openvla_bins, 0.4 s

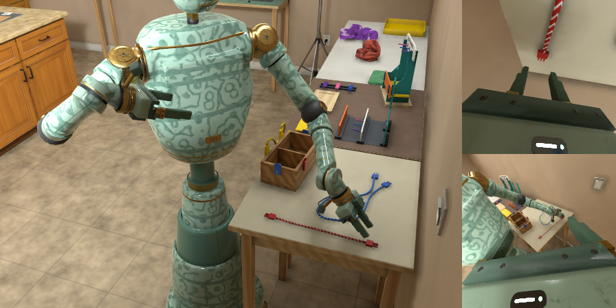R -136 -121 1137, 83 6 56, 48 45 -75, 110. L 440 243 1472, 61 78 12, 47 -48 74, 42. Base. Camera 1068, -3 -85 -53

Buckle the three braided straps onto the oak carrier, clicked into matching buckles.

128 128 128 128 128 128 255 135 148 139 127 123 123 85 128 128 128
